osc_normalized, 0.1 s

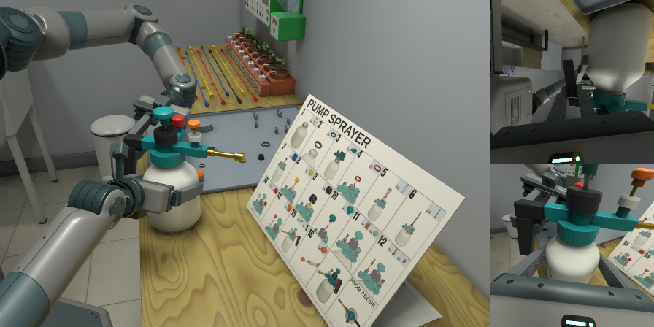R 460 188 94, 3 91 -42, 100 -3 -1, 117. L 372 192 163, -3 -99 -17, 98 1 -21, 24. Base. Camera 836 -485 593, -25 82 -51, 96 29 0

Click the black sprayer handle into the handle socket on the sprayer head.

[0.000, 0.000, 0.000, 0.000, 0.000, 0.000, -0.68, -0.019, 0.005, 0.001, 0.000, 0.000, 0.000, 1.00, 0.000, 0.000, 0.000]
